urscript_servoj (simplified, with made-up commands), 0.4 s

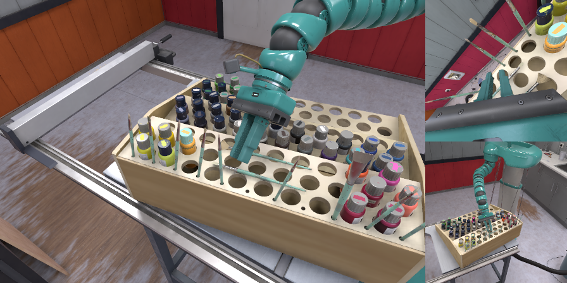R joints 8 30 -22 3 18 -20 7, 809 265 214, 41 63 -66, 55 -75 -37, 15. Torso joints 711. Camera 827 628 609, 6 -71 -70, -100 -3 -6
servoj([0.1431, 0.5287, -0.3913, 0.0609, 0.3130, -0.3407, 0.1196])
rq_move(220)
set_torso([0.711])

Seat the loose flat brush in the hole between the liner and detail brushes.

servoj([-0.0235, 0.5763, -0.2820, 0.0054, 0.4734, -0.3602, 0.6047])
rq_move(255)
set_torso([0.710])
